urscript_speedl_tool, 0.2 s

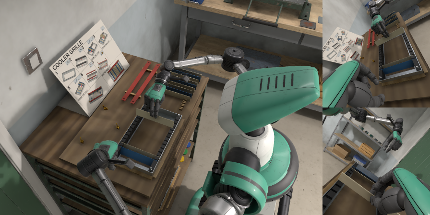R -17 968 805, -15 89 -44, -36 -46 -81, 0, tips 15 41 124, 23 53 125, 7 52 125, -10 42 56, -22 42 51. L -156 880 512, 2 100 5, -8 5 -100, 12, tips 15 -28 124, 15 -66 126, 7 -44 74, -10 -40 66, -21 -39 60. Base. Camera 1080, 1 75 66, 100 -1 0

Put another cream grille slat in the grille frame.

speedl(in_tool([-0.004, 0.197, 0.136, -0.48, 0.05, -0.02]), a=5) # right
rq_move(255) # right
set_thumb([0.000, 0.000, 0.000]) # right
set_index([0.000, 0.000, 0.000]) # right
set_middle([0.000, 0.000, 0.000]) # right
set_ring([0.002, 0.008, -0.004]) # right
set_little([0.000, 0.000, 0.000]) # right
speedl(in_tool([0.000, 0.000, 0.000, 0.00, 0.00, 0.00]), a=5) # left
rq_move(222) # left
set_thumb([0.000, 0.000, 0.000]) # left
set_index([0.000, 0.000, 0.000]) # left
set_middle([0.000, 0.000, 0.000]) # left
set_ring([0.000, 0.000, 0.000]) # left
set_little([0.000, 0.000, 0.000]) # left
set_base([0.000, 0.000, 0.00])
